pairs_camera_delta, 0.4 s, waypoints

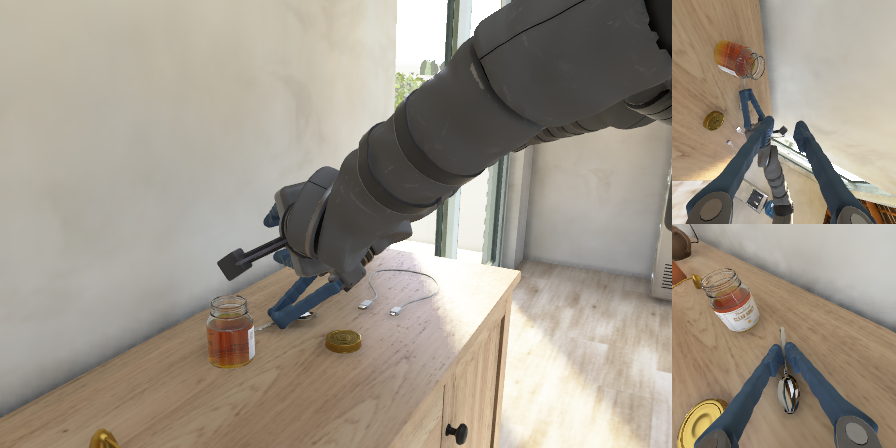R -97 159 998, -75 64 -17, -41 -25 88, 4. L -71 17 772, -29 9 95, -27 -96 0, 32. Camera 445, 0 -96 -27

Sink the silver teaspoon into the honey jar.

R: position x=+16 y=-104 z=-54 rotation rx=-12.9 ry=-13.5 rz=-8.8 grip=-3 | L: position x=-7 y=+2 z=+26
